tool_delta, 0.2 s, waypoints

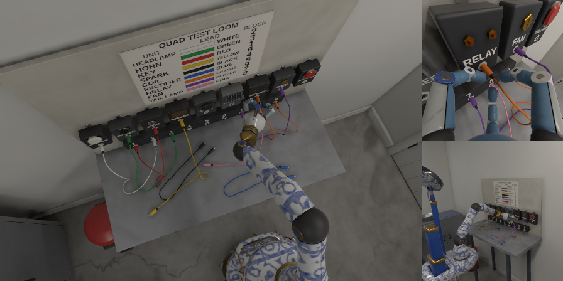R 190 1039 499, 32 39 87, 78 42 -47, 27, tips 0 -21 133, 19 11 133, -19 11 133. Base. Camera 1225, 0 95 32, 100 0 0

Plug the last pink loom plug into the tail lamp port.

R500498482500500500501t500499500i501501500m500500500
